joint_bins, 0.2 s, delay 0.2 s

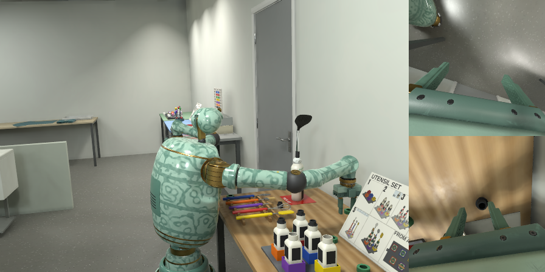R joints 97 38 -72 50 -143 119 -108, 657 -385 874, -1 1 -100, 98 -21 -1, 45. L joints 108 34 75 94 40 128 5, 196 677 964, 0 0 -100, 0 100 0, 110. Torso joints 207. Base. Camera -455 -1651 1502, 33 93 -16, 94 -35 -5

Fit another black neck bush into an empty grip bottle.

128 127 128 126 128 127 127 105 128 128 128 128 128 128 128 255 128 128 128 128
